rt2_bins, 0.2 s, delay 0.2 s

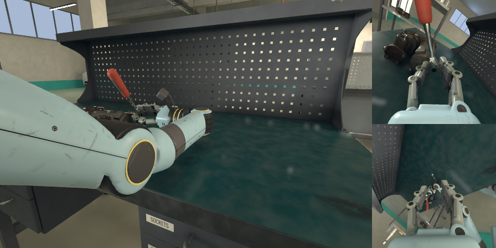R 701 -24 370, 28 40 -87, -69 -55 -47, 34. L 660 460 73, 0 100 0, 88 0 47, 25. Head 26 16. Camera 167 41 214, 87 42 -27, 44 -90 0

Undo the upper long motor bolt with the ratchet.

0 128 128 128 128 128 128 172 128 128 128 129 43 129 216 128 128
